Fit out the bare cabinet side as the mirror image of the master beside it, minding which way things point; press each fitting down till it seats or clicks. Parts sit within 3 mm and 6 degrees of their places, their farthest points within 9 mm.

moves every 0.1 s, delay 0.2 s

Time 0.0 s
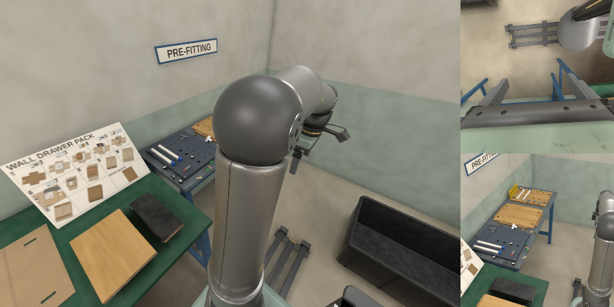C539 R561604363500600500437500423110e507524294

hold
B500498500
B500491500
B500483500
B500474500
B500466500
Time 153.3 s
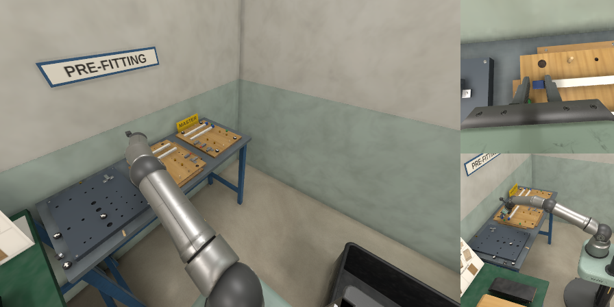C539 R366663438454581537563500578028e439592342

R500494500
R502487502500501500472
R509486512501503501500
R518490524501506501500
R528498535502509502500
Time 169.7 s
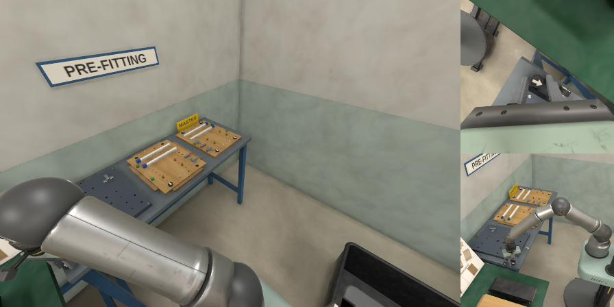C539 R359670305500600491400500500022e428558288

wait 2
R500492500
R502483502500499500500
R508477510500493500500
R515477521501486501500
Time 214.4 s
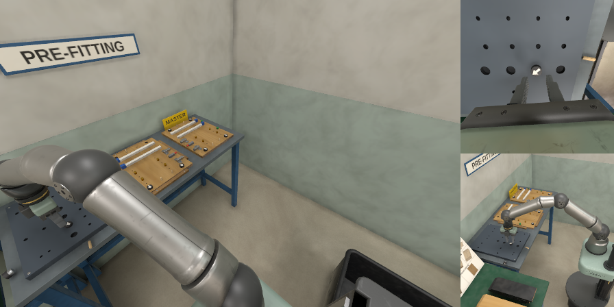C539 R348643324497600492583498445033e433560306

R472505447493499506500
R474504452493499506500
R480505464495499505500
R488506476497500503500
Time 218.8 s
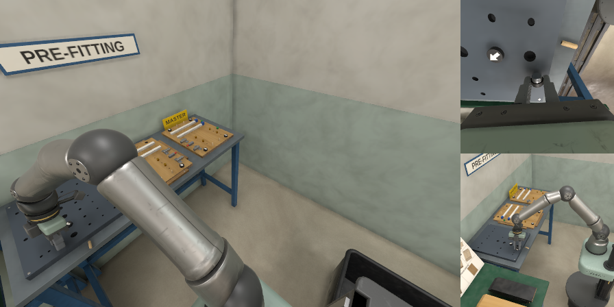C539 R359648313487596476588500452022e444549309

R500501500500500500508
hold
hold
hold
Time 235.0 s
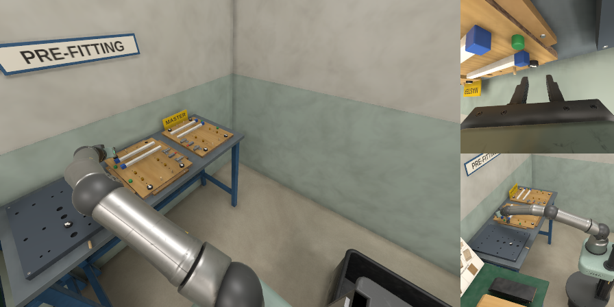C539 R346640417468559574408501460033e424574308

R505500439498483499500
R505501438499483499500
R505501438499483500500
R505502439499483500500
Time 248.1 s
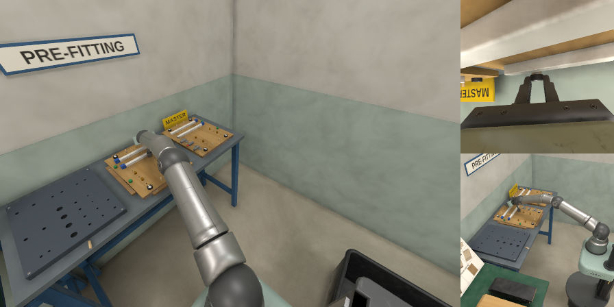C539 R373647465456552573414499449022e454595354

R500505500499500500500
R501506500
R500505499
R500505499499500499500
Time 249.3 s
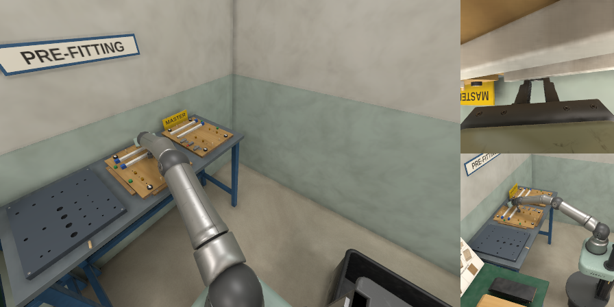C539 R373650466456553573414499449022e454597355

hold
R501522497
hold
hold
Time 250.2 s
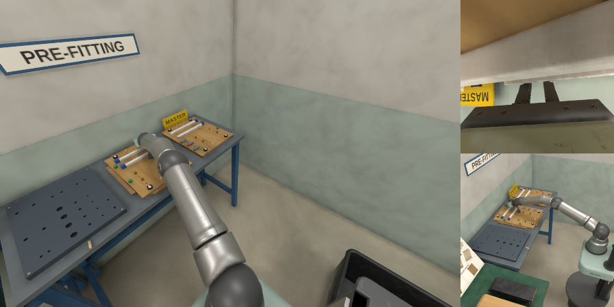C539 R373650465456552573414499449021e454596354

hold
hold
hold
hold
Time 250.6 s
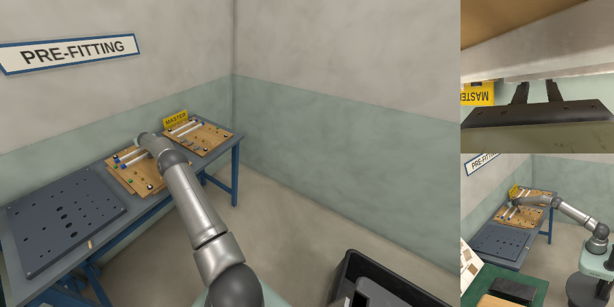C539 R373650465456552573414499449030e453596354

hold
R500495500
R500490500
R500490500498500498500
R500494500496500496470
R501499500496500497500
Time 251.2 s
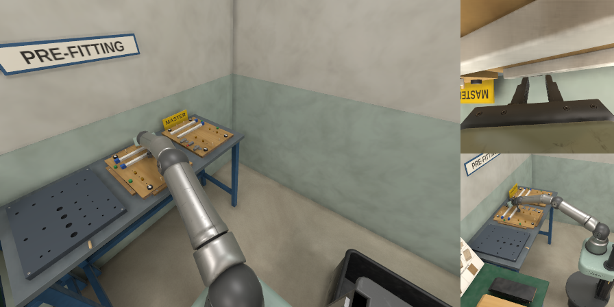C539 R373647465456552573414499449030e454595354

R500502499
R500504500499500500500
R500505500
R501507500499500499500
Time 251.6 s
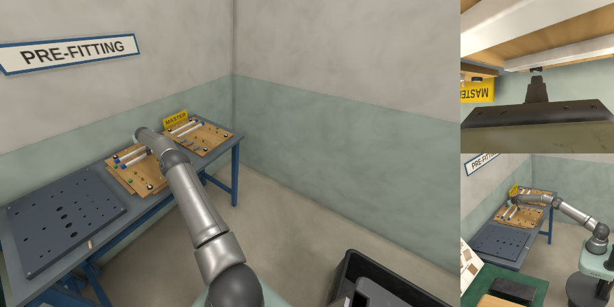C539 R373646465458557571414500449000e455597355

R500510499
R500512499498500499500
R500516499
R501521499497500498500
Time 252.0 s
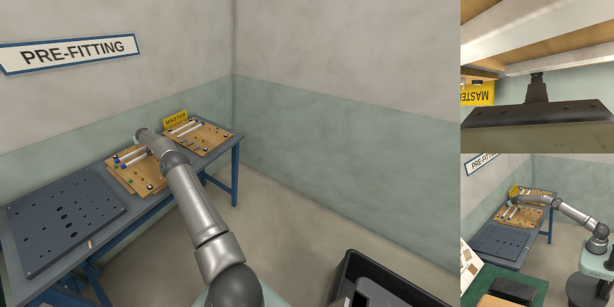C539 R373648465458557570414500449000e454599356

R501525498
R500526498496500497500
hold
hold
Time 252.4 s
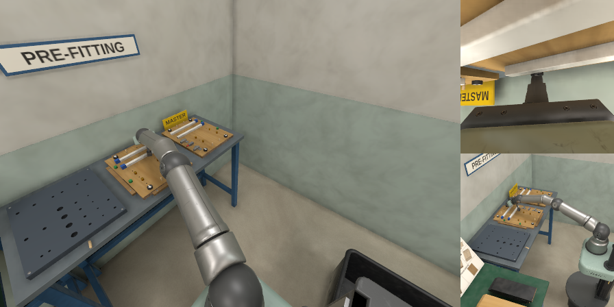C539 R373648466458557570414500449000e454600356

hold
R501514496
R501503496
R500497495
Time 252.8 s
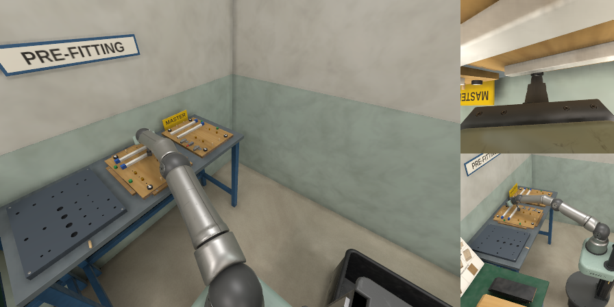C539 R373648466458557570414500449000e454600356

R500491491
R500487476498499499500
R502489461498498498517
R503492449498498498500e505439476
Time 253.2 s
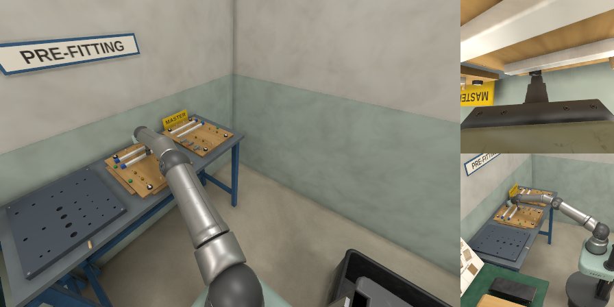C539 R373646463459561568414500449000e455596355

R503496442497499498500
R504498440496499497500
R503499439496498497500
R503500439497498497500
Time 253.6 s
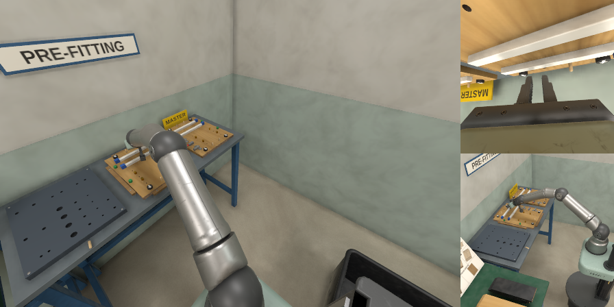C539 R374643442459564565416501446017e456570344

R502500438497498497500
R502501438496498498500
R503502439496498498500
R502502438497498497500
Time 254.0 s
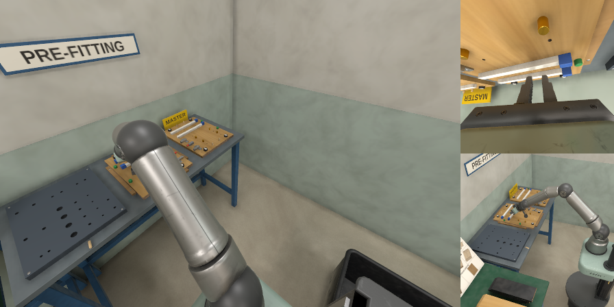C539 R376642412460569561417501444017e451550320

R501502437497498497500
R501502438497498497500
R502503439497498497500
R502503438497498498500
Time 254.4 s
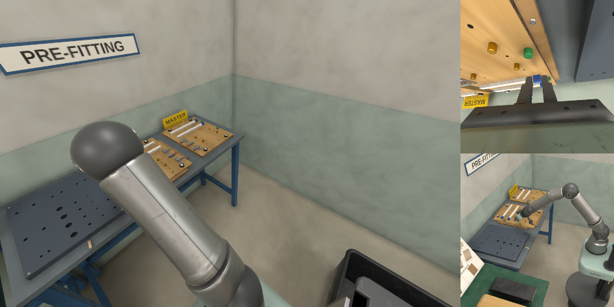C539 R377642389460572556419501442017e449544305

R502503438497498498500
R502504438497498498500e510489469
R503504439497498497500e512490474
R503505439497498497500e512491475
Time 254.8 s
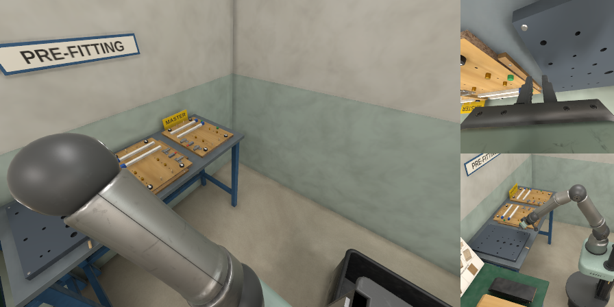C539 R378644358461576552421501439017e452537283

R503506439497498498500
R503506442497498498500
R503506446497498498500
R502507458497498498500
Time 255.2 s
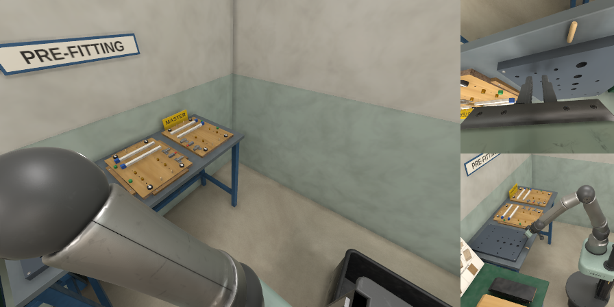C539 R380646332462580547423501437017e457533272

R501508472
R500507485
R500505494
hold
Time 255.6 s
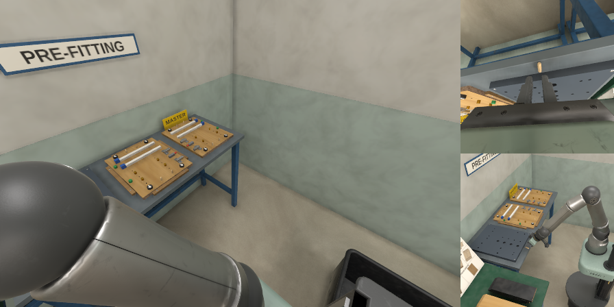C539 R380648315463582544424500435017e458533267

hold
R500500500
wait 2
R499503501
R499507502
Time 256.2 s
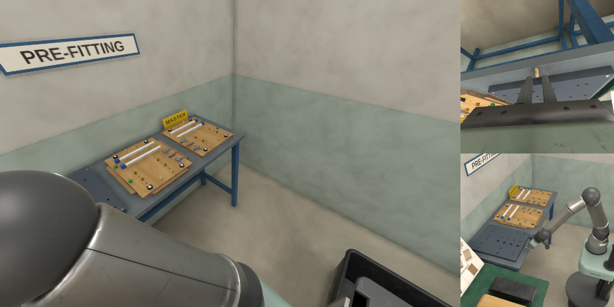C539 R380649315463582544424500435017e457533267

R498509502
R498509501
R498508501
R499506502
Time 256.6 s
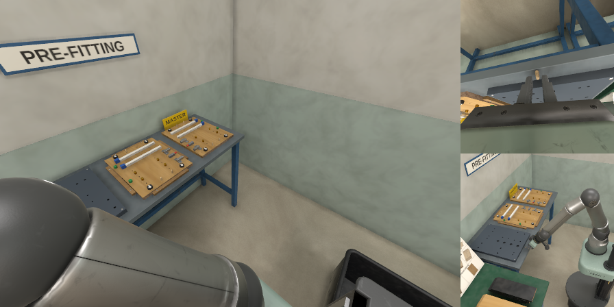C539 R380652315463582544424500435017e454535265

R499504501
R500502500
R500501500
hold
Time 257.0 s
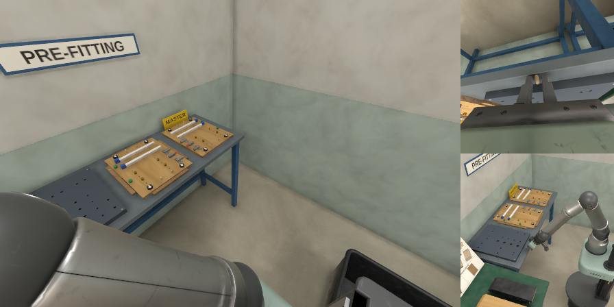C539 R379655316463582544424500435017e452537264

R500500500500500500483
hold
hold
hold
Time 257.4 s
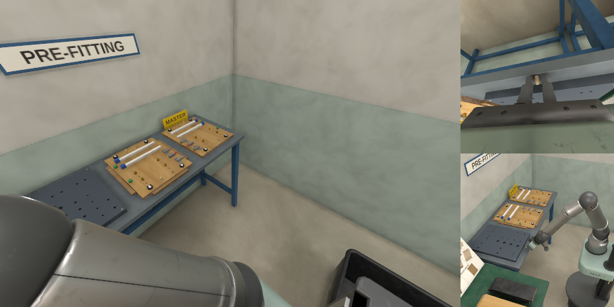C539 R379655316463582544424500435006e452537263

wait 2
R500494501
R499487505501498499500
R497480519506491495500
R495478533511484490500
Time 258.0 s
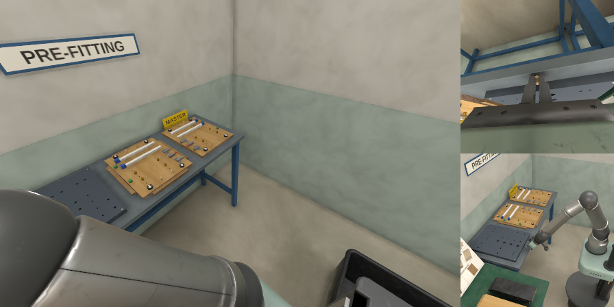C539 R379652317463582544425501434006e454535266

R493480542513480488500
R493486546515478486500
R493490547516477485500
R492492547516477485500
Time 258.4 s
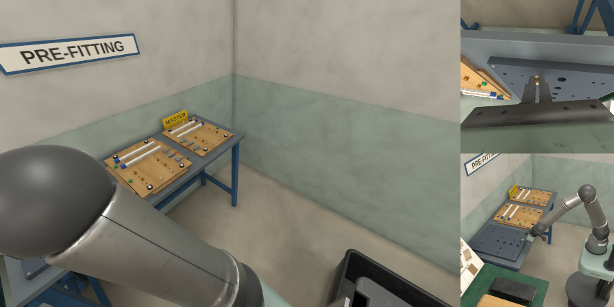C539 R376644334464579549448527419006e456534278

R492493547515478485500
R492494547515478484500
R493494547515478484500
R492495547515478483500
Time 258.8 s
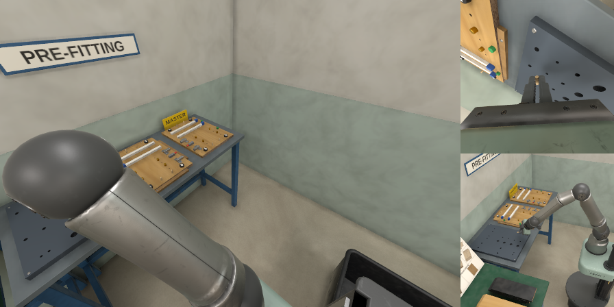C539 R373641355465576554487554417006e453537289

R492495547515479483500
R492496547515479483500
R492497547515479482500
R492497548515480481500
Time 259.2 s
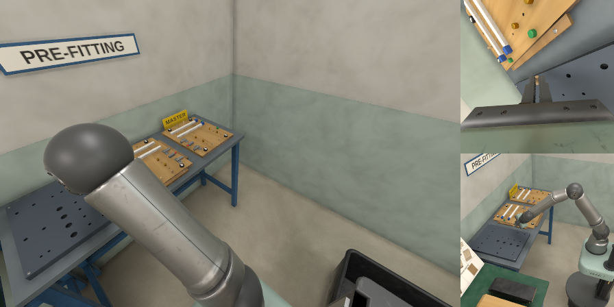C539 R370639375466573560528569433006e450541300

R493497547515480481500
R493497547515480481500
R492498547515480481500
R492499547515481480500
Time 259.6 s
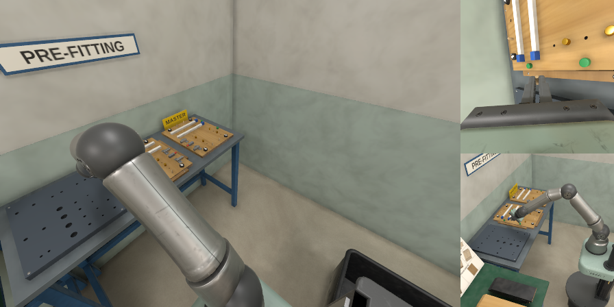C539 R367638394467569565561568459006e448547310

R492499547515481480500
R492499547514481479500
R493500547514482479500
R493501547514483479500
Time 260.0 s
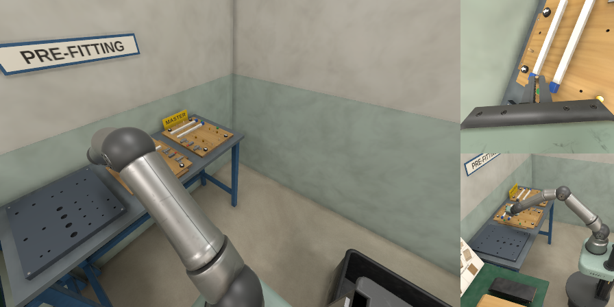C539 R364637415468564570587550493006e446557323

R492502546514483478500
R492504544513484479500
R494506535511487484500
R496507523508491489500
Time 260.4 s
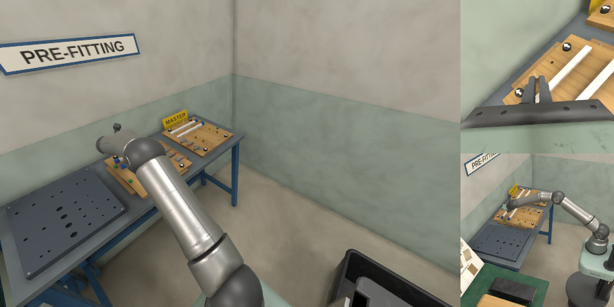C539 R360638437471560575595513527006e444577339

R497505511504495494500
R498505504
hold
hold
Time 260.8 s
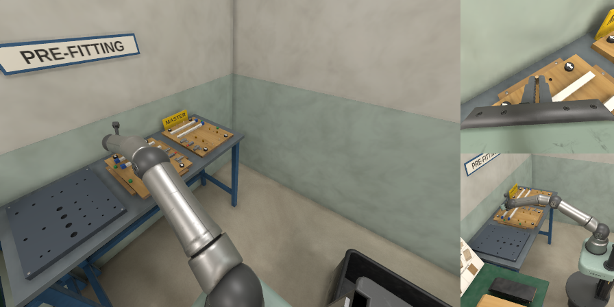C539 R359641444470558576593500536006e443585342

hold
R503503504
R507506509
R509507512
R508506512
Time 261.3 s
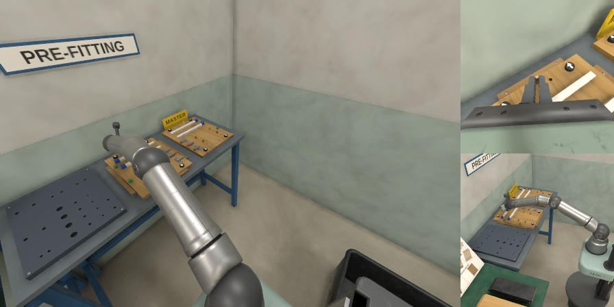C539 R360642445470557576593500536006e443585343

R508506511
R508506510
R505505507
R502505503
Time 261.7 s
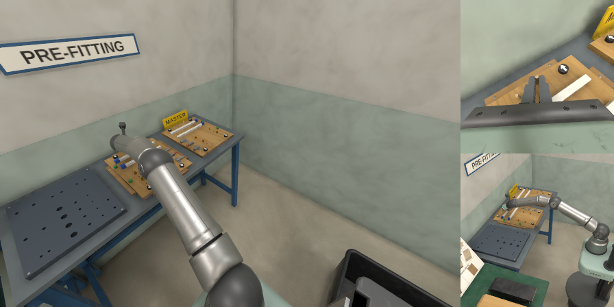C539 R363645450470558576593501536006e445588345

R500504500
R500503499
R500503500
R500503500
